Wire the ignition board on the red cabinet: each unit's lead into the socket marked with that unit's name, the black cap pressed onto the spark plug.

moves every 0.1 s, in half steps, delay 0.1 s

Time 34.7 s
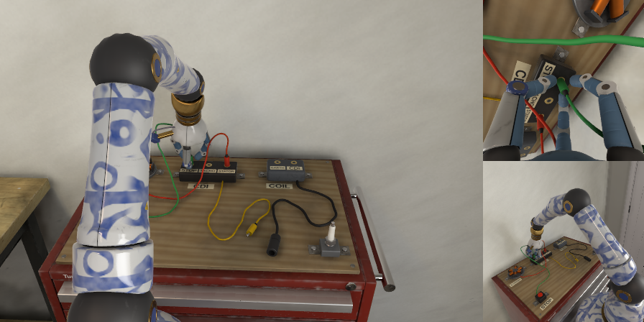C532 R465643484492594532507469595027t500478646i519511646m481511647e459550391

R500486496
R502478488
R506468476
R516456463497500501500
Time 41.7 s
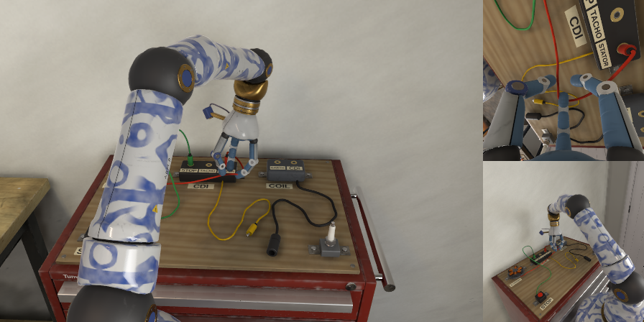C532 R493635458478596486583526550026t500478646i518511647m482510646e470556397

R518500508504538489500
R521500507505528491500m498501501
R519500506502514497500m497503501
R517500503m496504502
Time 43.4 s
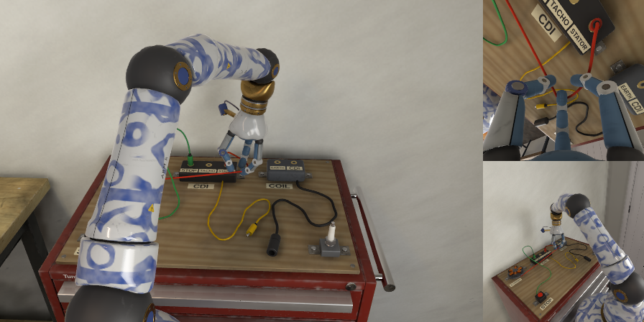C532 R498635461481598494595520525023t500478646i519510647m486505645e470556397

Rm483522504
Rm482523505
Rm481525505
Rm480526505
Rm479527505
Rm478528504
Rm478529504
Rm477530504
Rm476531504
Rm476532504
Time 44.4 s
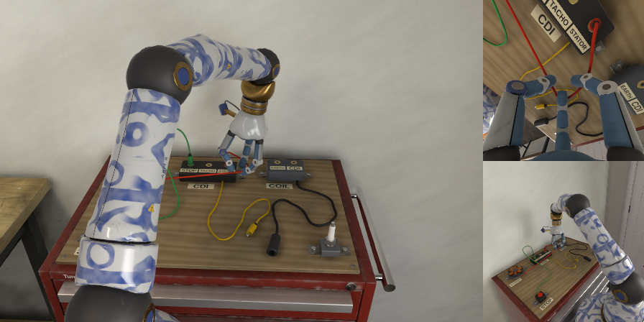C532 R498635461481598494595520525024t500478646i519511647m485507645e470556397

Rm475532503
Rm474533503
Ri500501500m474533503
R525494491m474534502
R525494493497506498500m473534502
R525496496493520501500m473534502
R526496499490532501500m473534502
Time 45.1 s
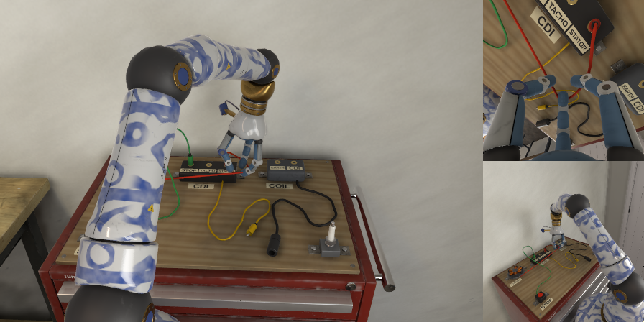C532 R498635461480598494596521521025t500478646i518511646m483509646e470556397

R528496500487534502500
R528498500487536502500i502503501
R528498500487536502500
R528498500489536503500i504506502
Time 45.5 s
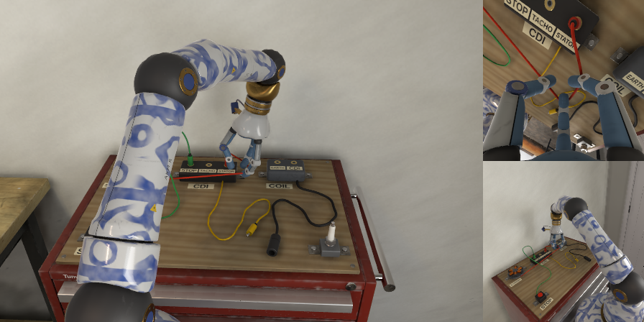C532 R498636463475597493597524493026t500478646i516507645m479513647e472559400

R529498498489536503500m479529500
R529500498486538504500i507509503m480527500
R529500498486538504500i508510504m482525500
R530500496486538504500i509512505m483523501
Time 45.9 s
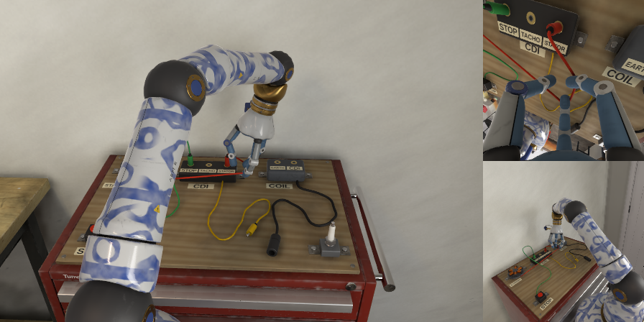C532 R500636465469595493590526465027t500478646i513504644m477517648e474563403

R531500494487538502500i511514505m484521501
R532500493487538502500i513517506m484519501
R530500492487538502500i514520506m485517501
R528500491489530503500i516523507m485514502
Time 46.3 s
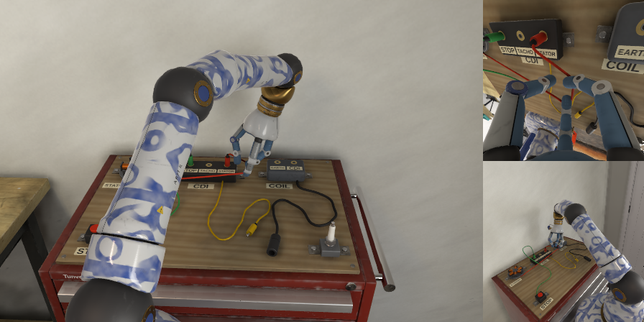C532 R502636467464593495576526441026t500478646i512500642m478520648e477566405

Ri518526507m486512502
R524500486497506498500i520528508m486509503
Ri522531508m486507503
Ri523533508m487506503
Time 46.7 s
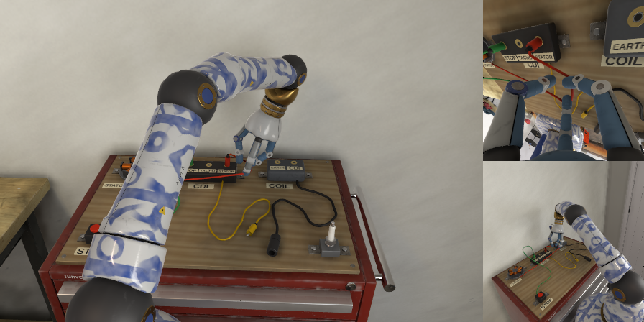C532 R502636467462593495570525433025t500478646i512500642m479520648e478568405

Ri524535507m488505502
Ri525537506m489504502
R517498491i526539506m489503502
R510498499i525540505m490502502
R505496503i525541504m491501502
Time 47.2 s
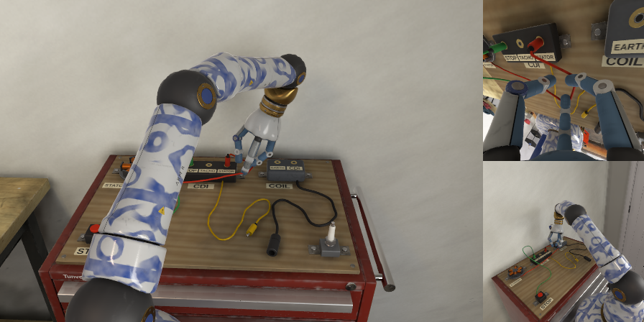C532 R502636467462593495570525433029t500478646i517504645m478517648e478568405

R502494505i523540502m492500501
R501490507i522538501m493499501
R501486507m494498501
R502484505m495498501
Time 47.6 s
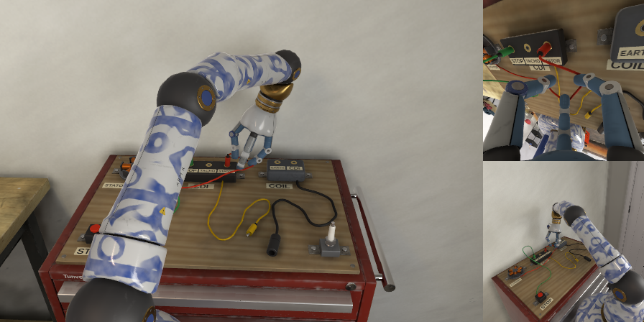C532 R499635470463593495570525433035t500478646i522516648m477515648e478569406

R501480503i517527501m496497501
R502476501i515523501
R504474500i513519501m496497501
R505474498i508513500m501498499
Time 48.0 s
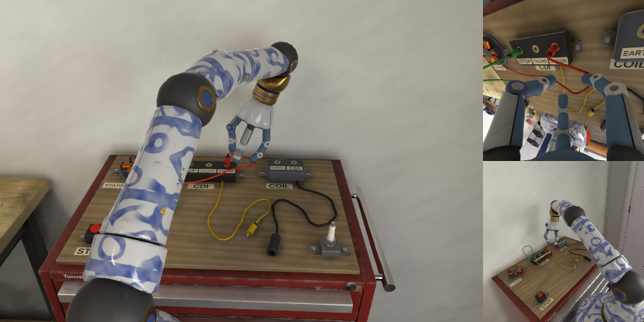C532 R498630472463593495570524433043t500478646i529526650m475512649e477569407

R504476497i504509500m505499498
R505482496i502506500m506499498
Ri500503500m504500499
Ri498501499
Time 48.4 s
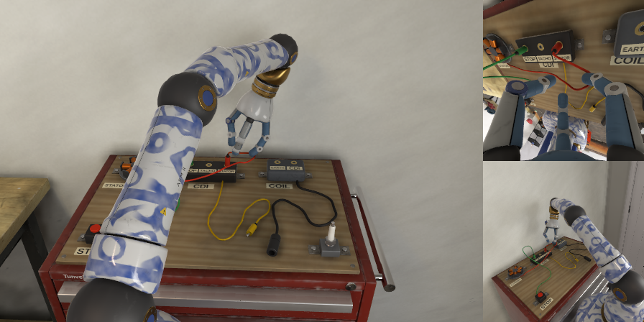C532 R497626472463593495569524432039t500478646i528524650m480511647e478569406

R505498498i497499499
Ri496498499
Ri496497499
Ri496496499
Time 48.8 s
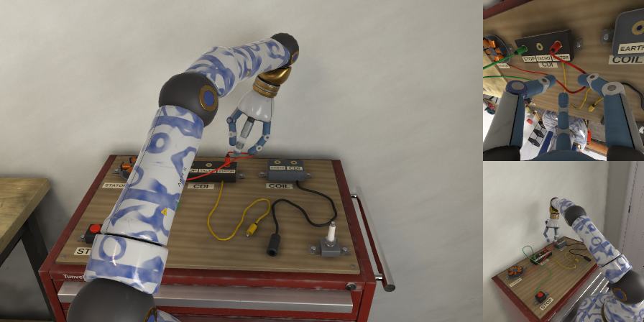C532 R498626472463593495569524432034t500478646i524520648m481511647e478569406

Ri497496499
Ri497496499
Ri498496499
Ri498496500
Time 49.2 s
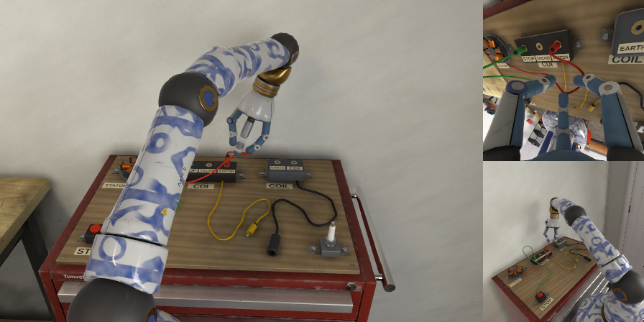C532 R498626472463593495569524432029t500478646i520514647m481511647e478569406

Ri499497500
hold
hold
R501496482503486504500t500499500i501500500
R502492467504470509500
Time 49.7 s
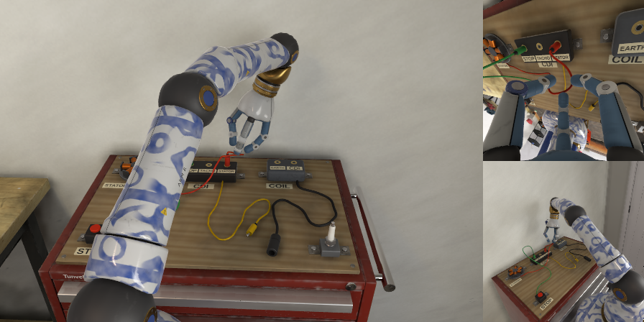C532 R498626472463593495569524432027t500478646i518511647m481511647e478569406

R505490459506462510500
R506494460506462510500
R507496463505462512500
R508500465505462512500
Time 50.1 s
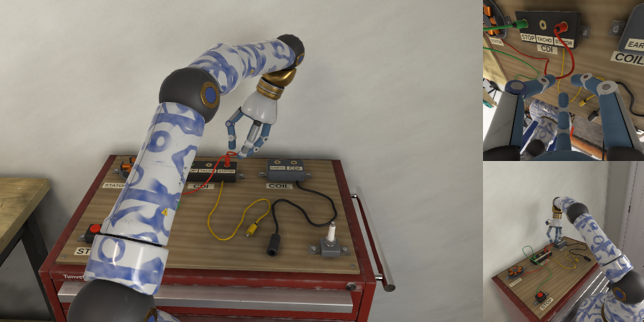C532 R499625464459591489582531451029t500477646i519511647m481511647e479566404

R509502468503460511500e507506499
R507502467504460509500e503504502
R506504469506462510500
R508506470505462512500
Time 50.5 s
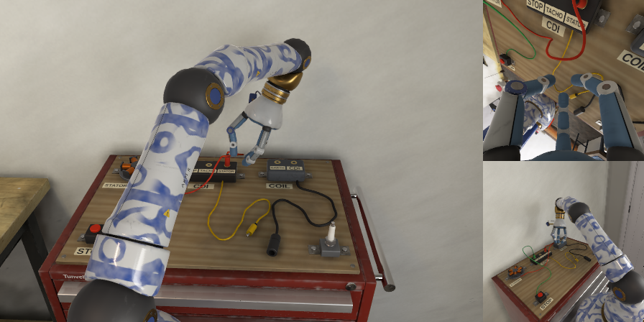C532 R500625457457588480589539477029t500477646i519511647m481511647e481566403

R509506471503462511500
R508508473504462509500
R508506473506462510500
R508508473506460510500
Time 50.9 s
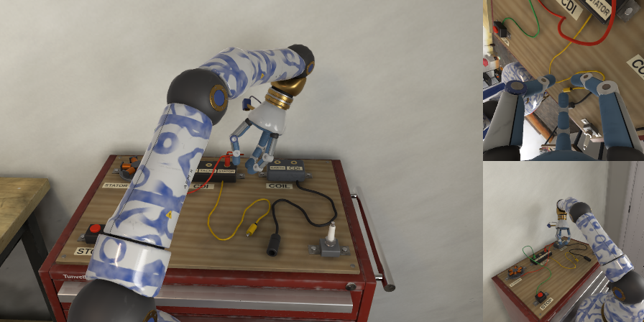C532 R502626450457586472589546504029t500477646i519511647m481511647e482566402

R509510471504460509500
R508510473503462511500
R508512473505462512500
R510514474506462510500
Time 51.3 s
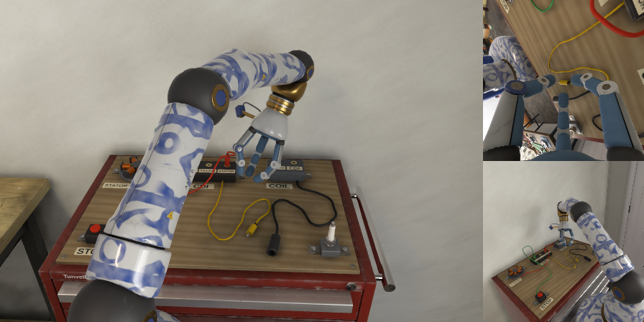C532 R504628444460584463580552530029t500477646i519511647m481511647e483566402

R508514473506462510500
R508516473504462509500
R510518474504462509500
R509522475506462510500
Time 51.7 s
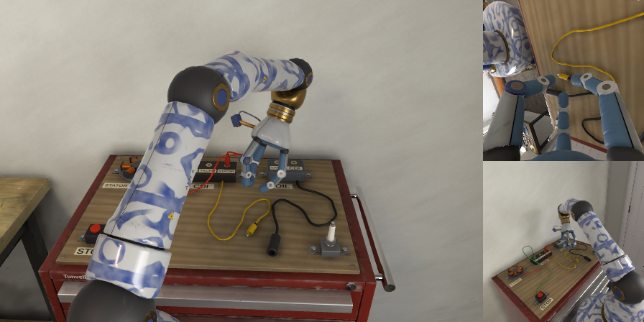C532 R506632438465582456565556552029t500477646i519511647m481511647e483565401

R507526474506462510500
R506532476504462509500
R504534484502470508500
R503530490502480505500
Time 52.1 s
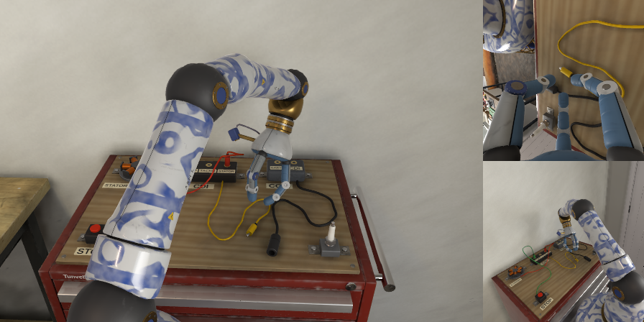C532 R508637433472582450544557570029t500477646i519511647m481511647e482563400

R502518497502490501500
hold
R500500500
hold
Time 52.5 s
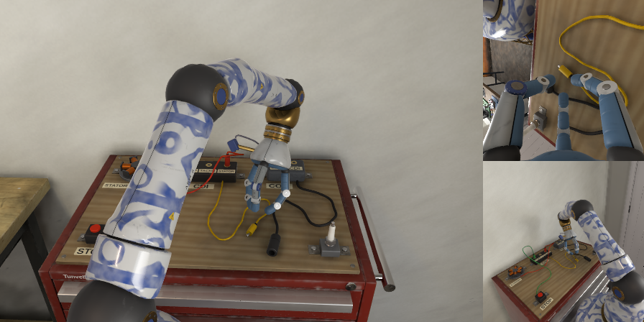C532 R509641432475582448535557574029t500477646i519511647m481511647e482564400

R499500497
R491506488
R484514480
R481522476500502500500
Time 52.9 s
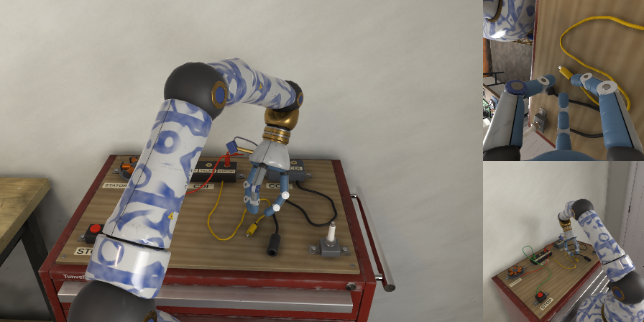C532 R508643430475582448536557574029t500477646i519511647m481511647e482563400

R486528481
R491530488
R495528493
R499522497
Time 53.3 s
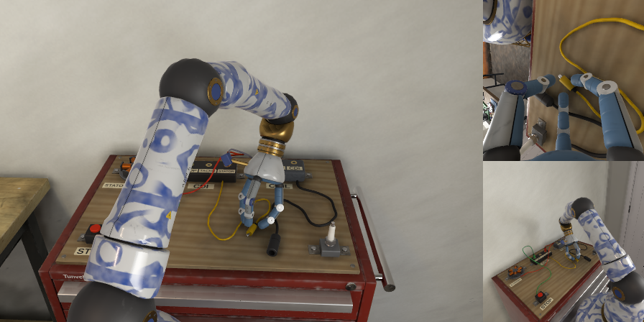C532 R505648427475582448536558573029t500477646i519511647m481511647e480561399

R500514500
R500508500
Ri500502500m499502500
Ri500503500
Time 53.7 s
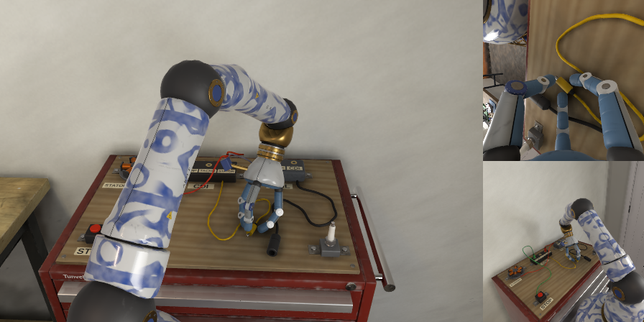C532 R505651426475582449536557574027t500477646i519509646m481509646e481562399

Ri501504501m499503501
Rt500502500i498502501m501502501
R501504498500504500500t500508500i493498501m506498501
R501506498500506500500i495499501m505499501
Rt500504498i495499498m505499498
Rt500504498i494499498m506499498
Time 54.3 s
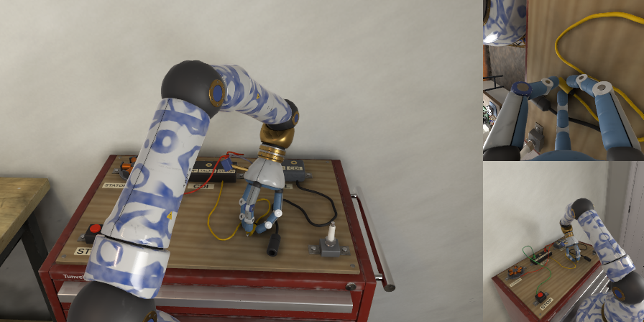C532 R505651426474582449538557573015t500484646i514506646m485506646e481562399

hold
Rm505499499
R500498500
R503488504
R507476508502500501500i495499498
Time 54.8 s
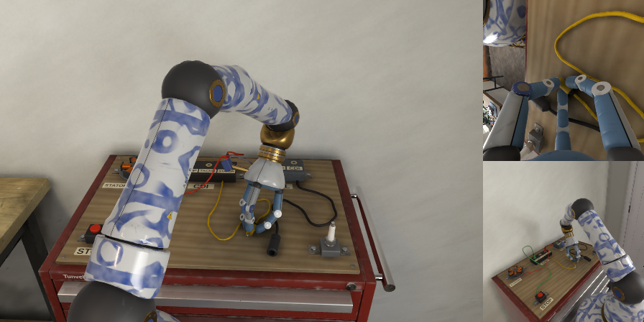C532 R505651426473582449538557573012t500486645i513505646m487506645e481562399

R518464517514496496500
R527460526526492494500
R528464532533488491500
R531472535535488490500
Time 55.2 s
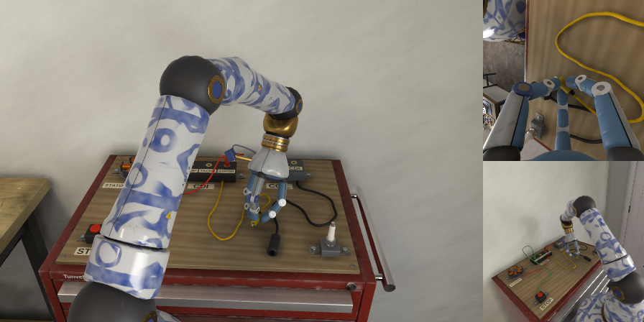C532 R508645430476587456537550579011t500487645i513505646m487506646e481559396

R531478535535488490500
R530482533535488490500
R527486529535488490500
R526488531535490490500
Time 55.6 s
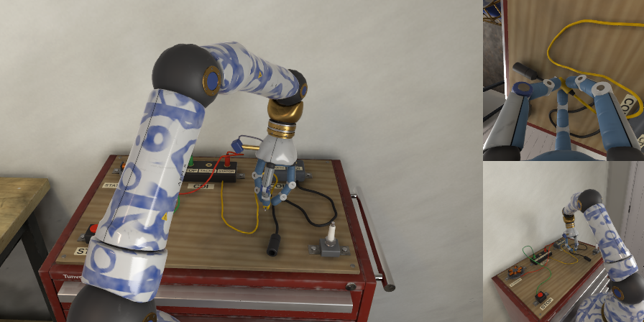C532 R515640438486596478532526591011t500487645i513505646m487506646e480552389

R526490531535490490500
R528492532535488490500
R525492533535488490500
R526492531535488490500
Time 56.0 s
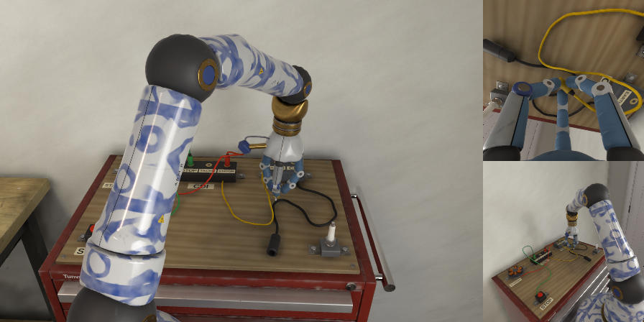C532 R521639445493600502525500597011t500487645i513505646m487506646e480548383

R527494534537488491500
R529496534537490491500
R528496536535490490500
R527496538535488490500
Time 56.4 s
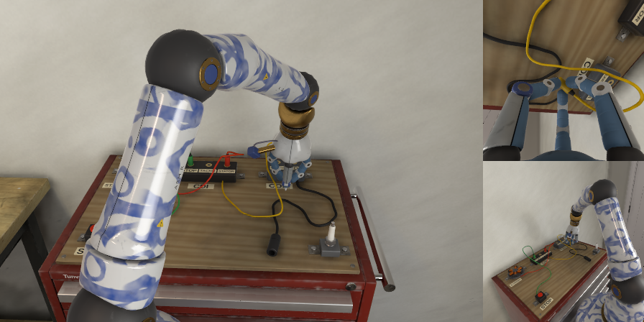C532 R526637453499596527516474595011t500487645i513505646m487506646e481545378

R528500541534488492500
R527504542532490493500
R521506540525494493500
R513506530514496496500
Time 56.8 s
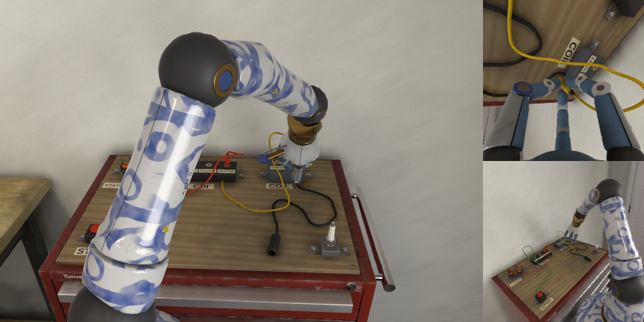C532 R532637462502587549506451587011t500487645i513505646m487506646e487546375

R505504516507498499500
hold
hold
hold
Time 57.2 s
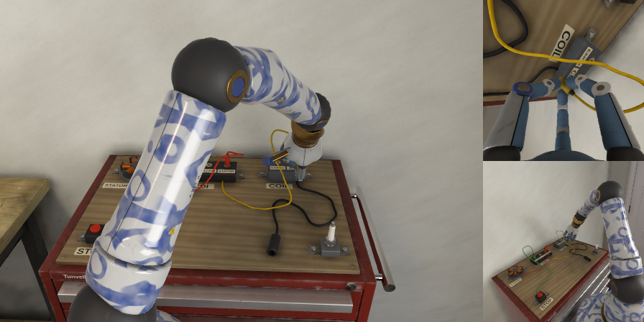C532 R534638466502584555504445584011t500487645i513505646m487506646e489547375

hold
R494516506i496500498
R488532509t500500501i497500499m503500499
R488532516t500499501i498501500m502501500
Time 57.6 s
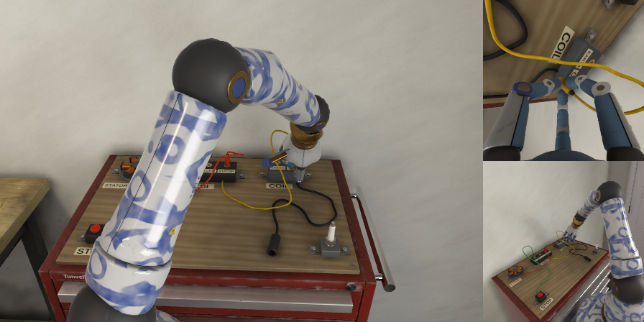C532 R533640467502584555504445584011t500487645i513505646m487506646e490547376

R494522519
R496510519i498501500m501501500
R500504516t500499500
R500500516t500499500i499501499
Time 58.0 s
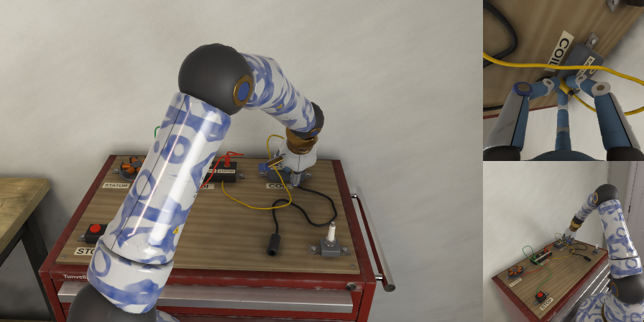C532 R532644470502584554504445584014t500485646i513506646m486507646e491550379

R501500514i500501500m500501500
R500500512m500501500
Ri500501500
hold
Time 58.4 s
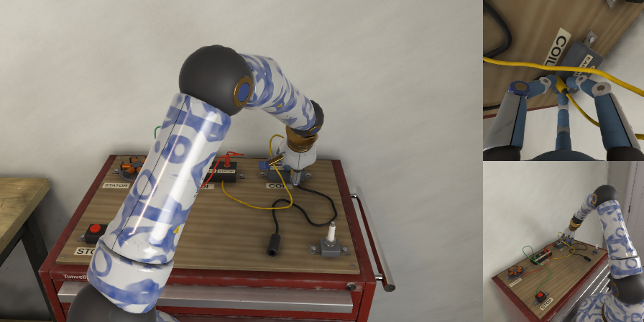C532 R532644472502584554504446584017t500479647i513507646m487507646e491551380

hold
hold
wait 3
R499494502497500501500t500507498i498499499m502499499
R499484497492500502500t500510496i494497497m506497497
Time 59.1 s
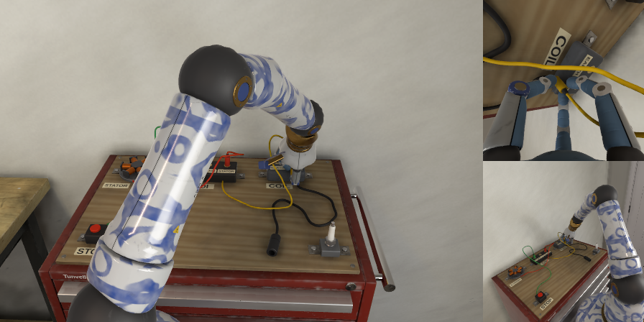C532 R532643472502584554504446584017t500479647i512507646m487507646e491551380

R500466500486498504500t500510497
R503452506478498506500t500508497i495497498
R508454527473500508500t500507497i495496497m505496497
R509466546468500507500t500507497i494496497m506496497
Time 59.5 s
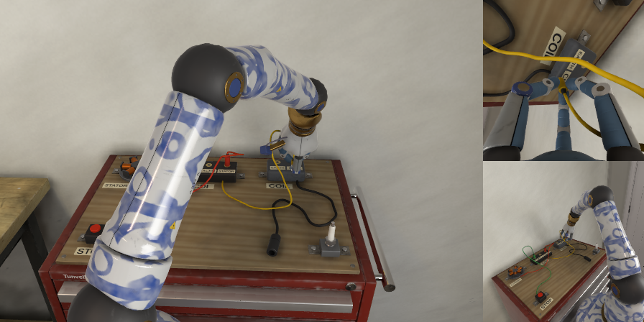C532 R532636472499590543505457590010t500485646i510507645m489507645e488551383

R508482555471498507500t500507497i493495496m507495496
R507496550475498507500t500508497i492495496m508495496
R506506538484500505500t500509496i491494495m509494495
R504510525489500503500t500510495i490493494m510494494
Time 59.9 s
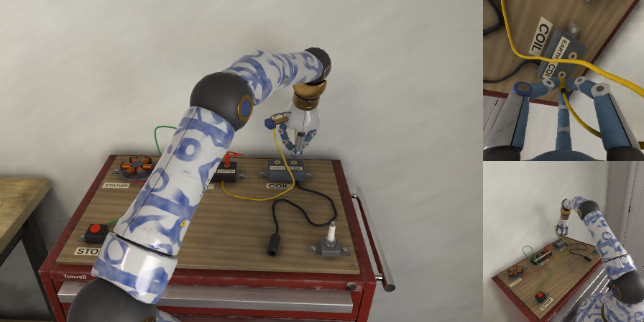C532 R534633482493597525506476597009t500486646i510506645m490506645e492566398

R501508514495500502500t500511495i488493494m511493494
Rt500512494i488492492m512492493
Ri487492492m513492492
Rt500513493i486491491m514491491
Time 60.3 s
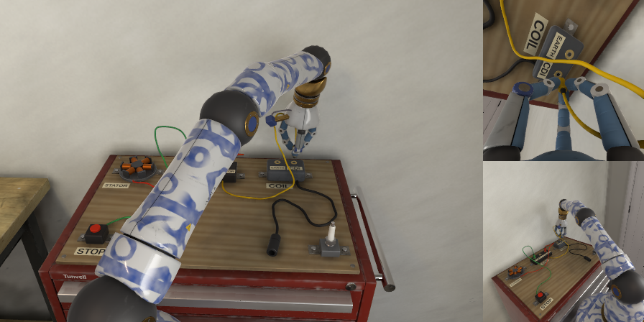C532 R534635484493597521506479598008t500486646i509506645m490506645e494576403

Rt500514492i485491490m515490490
Rt500515492i484490489m516490489
R500500500498500499500
R500506500490500497500
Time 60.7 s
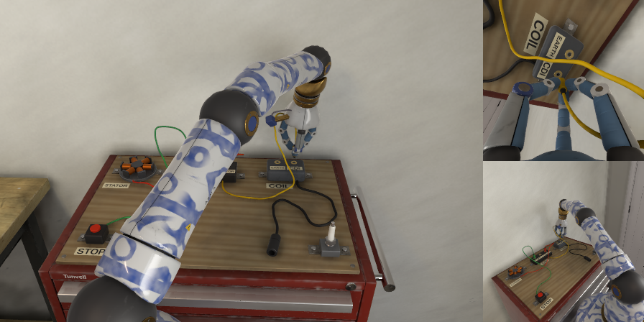C532 R534635484493597521506479598008t500486646i509506644m490506644e494575403

R499512502482500495500
R500514500486500497500
R500512500
R501508498
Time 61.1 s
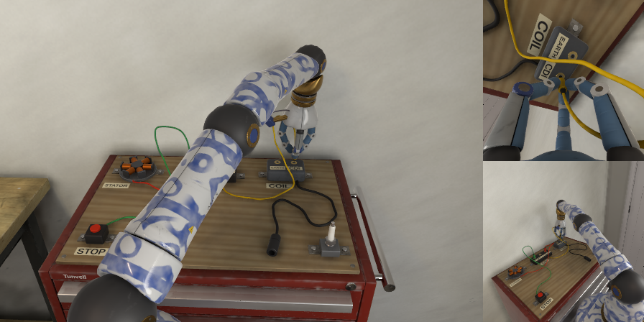C532 R534637484495599513506488599008t500486646i509506644m491506644e495583407

R500508500
R500510500
R498510499
R500512500
